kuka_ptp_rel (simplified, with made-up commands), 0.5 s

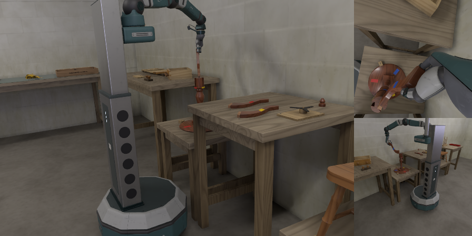R joints -27 74 40 70 -29, 618 276 1071, -39 -52 -76, 41 64 -65, 14, tips 17 25 124, 16 62 125, 7 45 62. Torso joints 868. Base. Camera -468 -1550 1154, 42 87 -26, 89 -45 -6

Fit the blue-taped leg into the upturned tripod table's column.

PTP_REL {A1 -0.06, A2 0.63, A3 -0.16, A4 -0.47, A5 0.06}
GRIP(0.5)
